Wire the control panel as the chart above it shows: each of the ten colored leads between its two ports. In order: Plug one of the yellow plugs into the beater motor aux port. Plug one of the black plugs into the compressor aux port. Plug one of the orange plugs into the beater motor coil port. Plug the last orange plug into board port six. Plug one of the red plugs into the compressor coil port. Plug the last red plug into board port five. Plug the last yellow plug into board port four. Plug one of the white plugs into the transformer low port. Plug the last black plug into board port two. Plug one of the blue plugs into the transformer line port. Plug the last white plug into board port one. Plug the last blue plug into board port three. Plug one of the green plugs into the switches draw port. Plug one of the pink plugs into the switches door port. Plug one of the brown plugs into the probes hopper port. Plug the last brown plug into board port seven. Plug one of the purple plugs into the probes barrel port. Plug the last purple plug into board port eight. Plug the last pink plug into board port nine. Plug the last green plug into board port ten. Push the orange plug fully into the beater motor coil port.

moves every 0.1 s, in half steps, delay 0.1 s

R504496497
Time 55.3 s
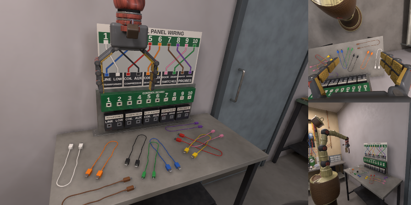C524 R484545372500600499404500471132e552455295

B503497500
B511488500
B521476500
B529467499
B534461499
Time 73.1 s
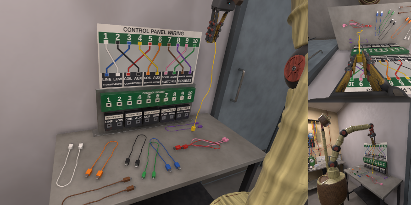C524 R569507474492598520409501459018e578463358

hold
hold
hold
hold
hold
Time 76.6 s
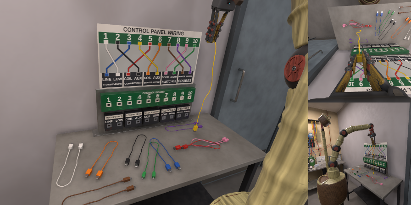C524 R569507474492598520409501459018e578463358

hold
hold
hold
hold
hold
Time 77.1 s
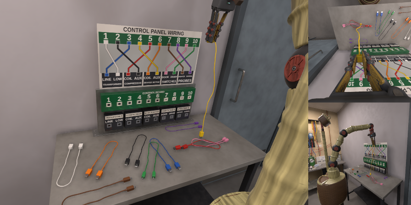C524 R569507474492598520409501459018e578463358

hold
hold
hold
hold
hold
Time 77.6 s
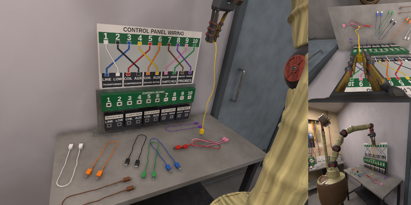C524 R569507474492598520409501459018e578463358

hold
hold
hold
hold
hold
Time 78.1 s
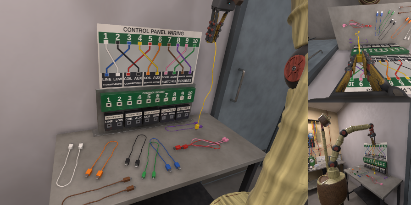C524 R569507474492598520409501459018e578463358

hold
hold
hold
hold
hold
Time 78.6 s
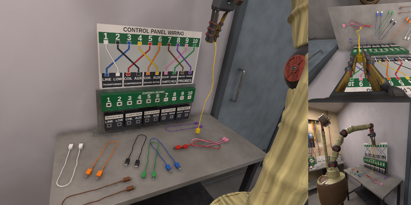C524 R569507474492598520409501459018e578463358

hold
hold
hold
hold
hold
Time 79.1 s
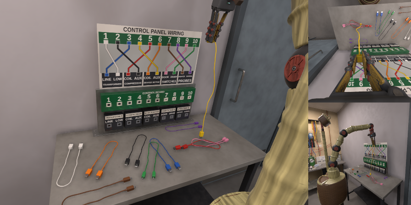C524 R569507474492598520409501459018e578463358

hold
hold
hold
hold
hold
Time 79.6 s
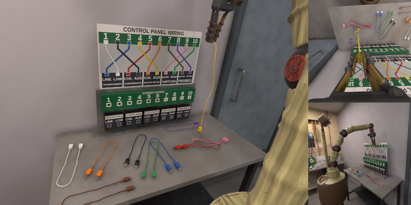C524 R569507474492598520409501459018e578463358

hold
hold
hold
hold
hold
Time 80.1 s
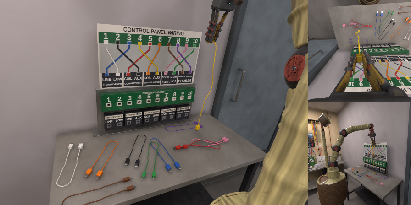C524 R569507474492598520409501459018e578463358

hold
hold
hold
hold
hold
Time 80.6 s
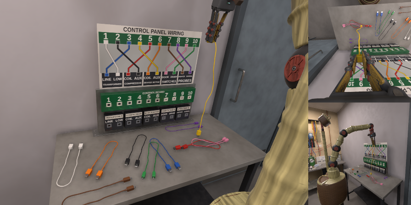C524 R569507474492598520409501459018e578463358

hold
hold
hold
hold
hold
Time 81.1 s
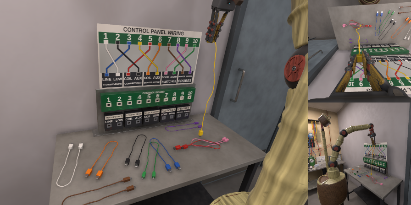C524 R569507474492598520409501459018e578463358

hold
hold
hold
hold
hold
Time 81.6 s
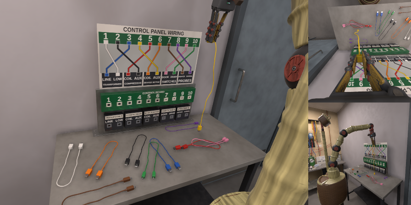C524 R569507474492598520409501459018e578463358

hold
hold
hold
hold
hold
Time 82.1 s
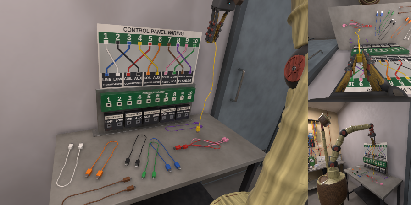C524 R569507474492598520409501459018e578463358

hold
hold
hold
hold
hold
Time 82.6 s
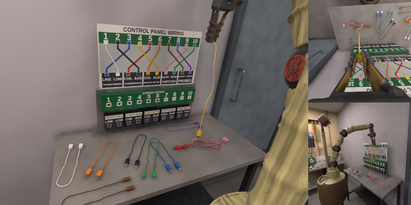C524 R569507474492598520409501459018e578463358

hold
hold
hold
hold
hold
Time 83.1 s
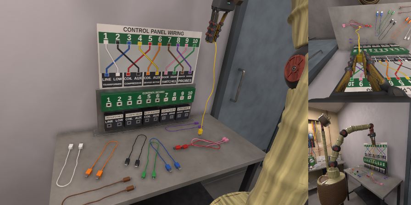C524 R569507474492598520409501459018e578463358

hold
hold
R504492509
R506490523
R498502543
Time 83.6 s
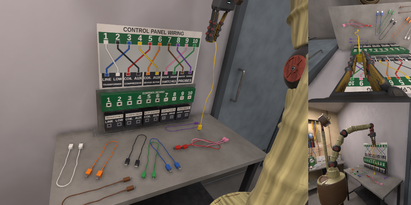C524 R569506476492598520409501459018e578463359

R483524552
R458560524
R436588483
R428598452
R428600442502500502500
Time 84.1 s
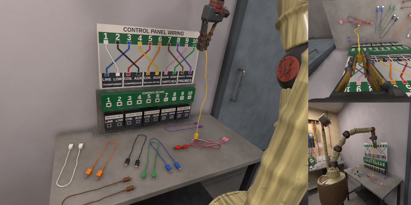C524 R558524480492598520409501460018e575465361

R436610451
R445620463
R455626474
R461628475500500502500
R469628477e487510517
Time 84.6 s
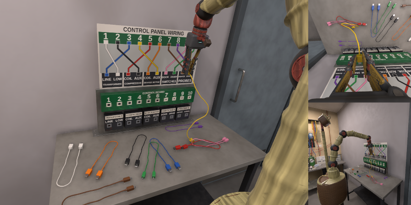C524 R544555471492598520408500460018e571465356

R474626478e485514529
R475628486e483524540
R476634492e479534551
R473634499
R470630501502500502500
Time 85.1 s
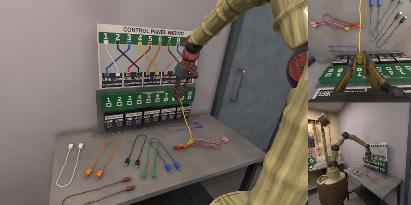C524 R536590468492598520408500460018e566471366

R463626507
R456622516
R450618527
R448612536
R455582541
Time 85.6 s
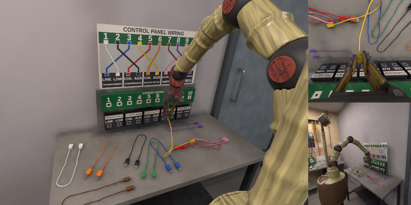C524 R526619473492598520408500460018e559483379

R466552539
R480522534503500504500
R488510525
R493502520
R496500511
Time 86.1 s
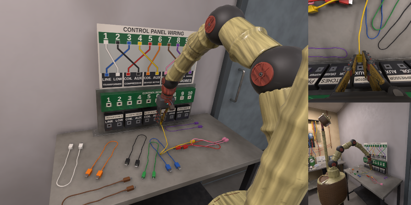C524 R518630482491597521408500460018e553495390

R499498506
hold
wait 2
R502496500
hold
hold
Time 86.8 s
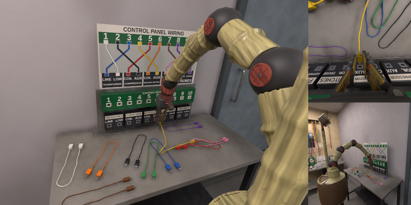C524 R517631483490597521408500460018e552497391

R500496502
R501496504
R499498508
R499498508500498500500
R499498506
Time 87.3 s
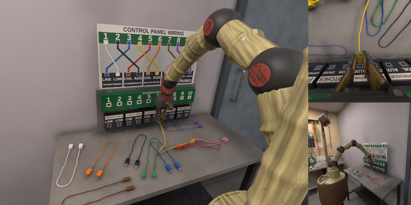C524 R517631484490597521408500460018e552497392

R501498504
hold
R502496500
R502496500
hold
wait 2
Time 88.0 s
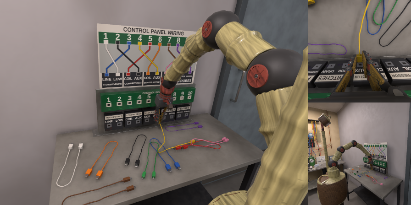C524 R517631486490597521409500459018e552498393

hold
R504496499
R506494499
hold
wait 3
R500498500
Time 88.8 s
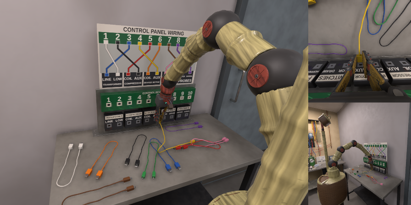C524 R517631486490597521409500459018e552498393

R500498500500502500500
R499498504
R497496507
R497496509
R497496509
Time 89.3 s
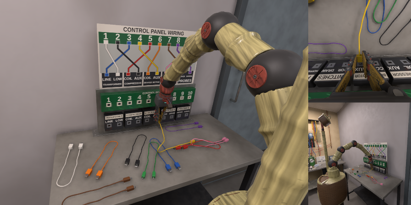C524 R516631487491597520408500460018e551499394

R498496511
R498496513
R498496513
R499494514
R499492514504500501500
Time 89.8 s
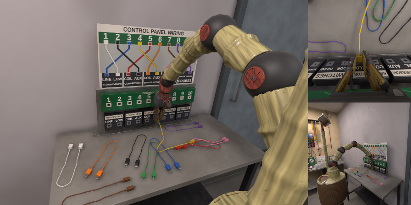C524 R515631489491598520409500460018e551501395

R497492519
R496490521
R494488523507502503500
R493486528
R493486530511502504500
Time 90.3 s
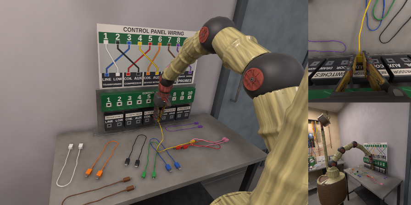C524 R515631490491598519409499459018e550503396

R493484530
R502496500500500500500
hold
hold
hold
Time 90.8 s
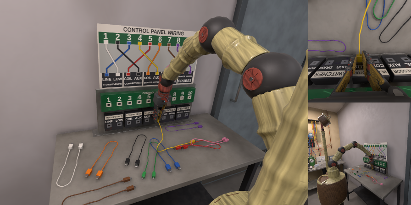C524 R514631490491598519409499459018e550502396

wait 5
R502496498
hold
hold
hold
R504496497500500500510
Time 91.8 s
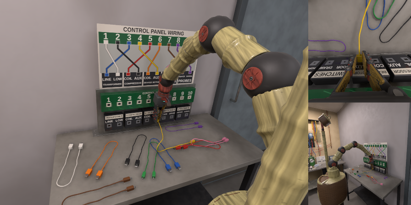C524 R514631490491598519409499459018e550502396

R504496497500500500509
hold
hold
hold
hold
R504494497
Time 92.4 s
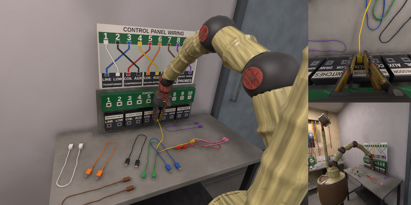C524 R515631490491598519409499459027e550502395

R504486489
R506474477500494500500
R505466458500480500500
R500466445500462500503
R491474439500448500500
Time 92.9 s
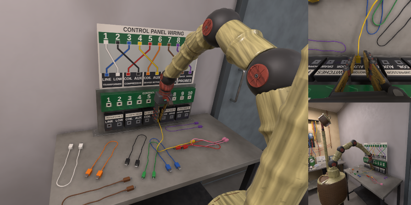C524 R515625483488598518415500447027e552495390

R481484438498438500500
R475492440498436498500
R473494442500434498500
R473498440500434500500
R473500440498436500500
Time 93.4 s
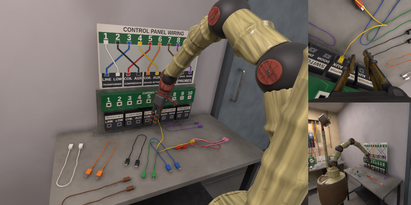C524 R508624467481598509457500410030e552490384

R471502440498436500500
R469502441498436500500
R469504441500434500500
R469504443500434500500
R469504443500436500500
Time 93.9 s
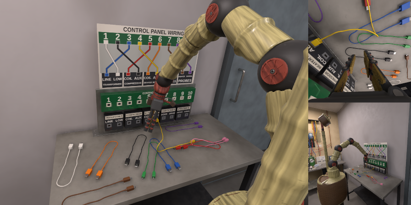C524 R500625452480598497514500401030e548489381

R469504443498436500500
R469504443498436500500
R469506443500436500500
R469506443500436500500
R469506443500436500500
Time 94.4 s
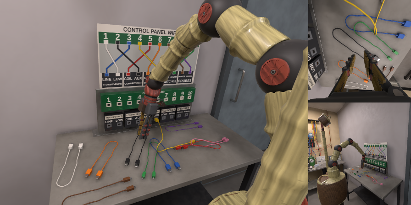C524 R492627439484598488561500421030e544490379

R469508443498436500500
R469508443498434500500
R470510445500436500500
R472514448500442502500
R475518452500454502500
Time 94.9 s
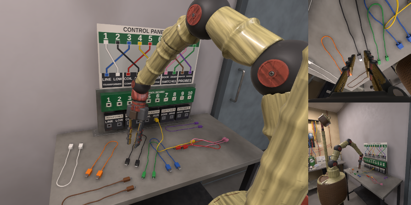C524 R484630424494598481595500468030e536491375

R481520461500470500500
R489520475500486500500
R498516488
R502508498
R502502500
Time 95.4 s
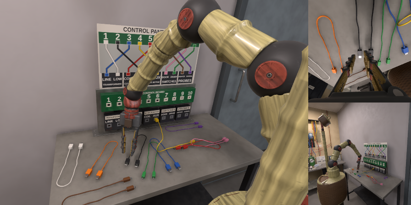C524 R480636418497598480599500486030e530494373

hold
R504496497500498500500
hold
hold
R502500500
R502504500498500498500
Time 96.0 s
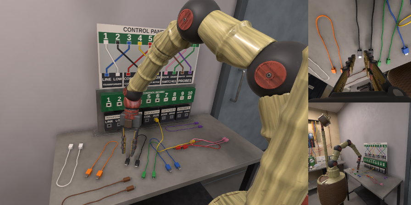C524 R480636418497598480599500487030e530494373

R502512498497500494500
R500520498497498492500
R500526498497498492500
R502528498497498494500
R504526497
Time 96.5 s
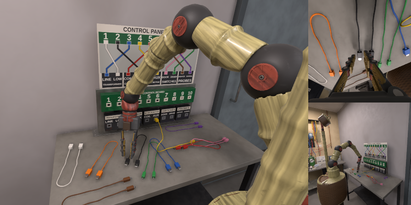C524 R480642418503597477599494488030e526500377

R504520497
R504512497500500500500
R504504497
R502500498
hold
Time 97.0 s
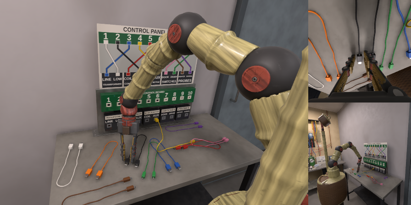C524 R480646418504597476599493488030e525503378

R502496498500500500470
hold
hold
hold
hold
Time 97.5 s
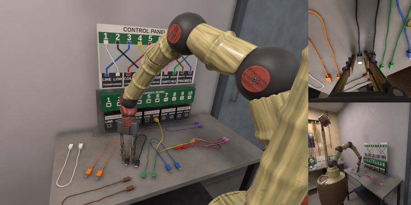C524 R480646417504597476599493488023e525503378

hold
hold
hold
hold
hold
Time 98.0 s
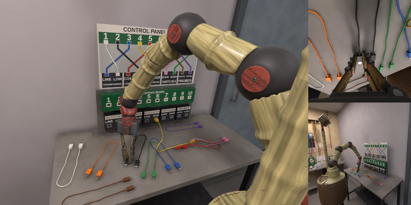C524 R480646417504597476599493488018e525503378

R502484500
R498468502500504500500
R495446505500518502500
R491434506500534502500
R487428508500550502500
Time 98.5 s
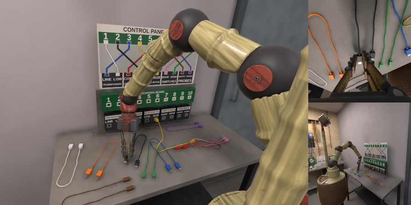C524 R479641418502597476598493483018e526500377

R481428509500560500500
R479430508500564500500
R475432509500564502500
R474434511500564502500
R476436514502564502500
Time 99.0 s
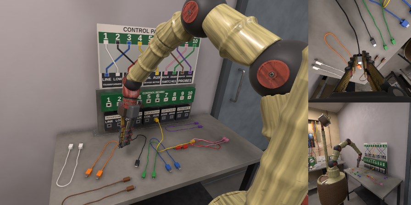C524 R473622421488597480573495432018e533488370

R485446529502566502500
R498458545502566502500
R516480556500564502500
R527498560502564500500
R535512559502564500500
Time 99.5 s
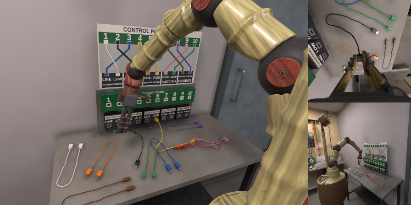C524 R471612430480597490529496404018e537484368

R538518554504564499500
R542522551504566499500
R542524549504566499500
R540524550502564500500
R540526552502564498500
